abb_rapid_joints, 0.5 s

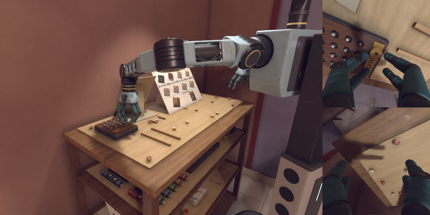R joints 102 55 -110 109 -94 73 144, 487 -227 135, 15 0 -99, 0 100 0, 112, tips 19 -66 131, 19 66 131, -19 66 131, -19 -66 131. L joints 22 90 -38 86 -94 80 -136, 368 582 77, -10 9 -99, -68 -74 0, 29, tips 18 22 131, 19 -23 131, -19 -22 131, -19 22 131. Torso joints 786. Base. Camera -429 790 418, 86 -40 -33, -43 -90 0
T_ROB_R: MoveAbsJ [101.8,55.4,-109.5,109.1,-94.1,73.5,144.2], vmax, fine, tool0;
T_ROB_R: g_MoveTo 111.7;
T_ROB_R: Set_thumb [18.6,-65.9,131.2];
T_ROB_R: Set_index [18.6,65.7,131.2];
T_ROB_R: Set_middle [-18.6,65.7,131.2];
T_ROB_R: Set_ring [-18.6,-65.7,131.2];
T_ROB_L: MoveAbsJ [22.3,90.1,-38.0,85.8,-94.4,79.6,-135.7], vmax, fine, tool0;
T_ROB_L: g_MoveTo 28.7;
T_ROB_L: Set_thumb [18.3,22.3,131.0];
T_ROB_L: Set_index [18.6,-22.6,131.0];
T_ROB_L: Set_middle [-18.6,-22.1,130.8];
T_ROB_L: Set_ring [-18.6,22.0,130.9];
Set_torso [786.1];
Set_base [0.0,0.0,0.0];

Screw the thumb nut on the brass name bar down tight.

T_ROB_L: MoveAbsJ [22.8,87.6,-36.6,82.0,-89.7,84.2,-87.6], vmax, fine, tool0;
T_ROB_L: g_MoveTo 28.5;
T_ROB_L: Set_thumb [18.7,23.2,131.5];
T_ROB_L: Set_index [18.6,-22.2,130.9];
T_ROB_L: Set_middle [-18.6,-22.2,130.8];
T_ROB_L: Set_ring [-18.6,22.1,130.9];
Set_base [-0.1,-0.2,0.0];
